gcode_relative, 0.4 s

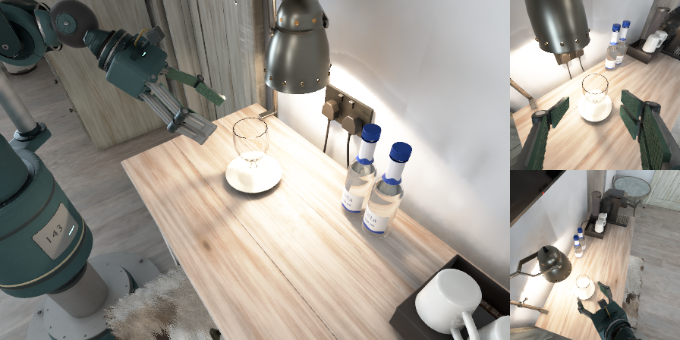R 592 162 977, 77 6 -64, 7 -100 -2, 112. Camera 841 -397 1383, -19 69 -70, 97 22 -6

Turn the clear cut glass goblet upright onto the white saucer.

G91 G1 X-21.5 Y-2.5 Z23.4
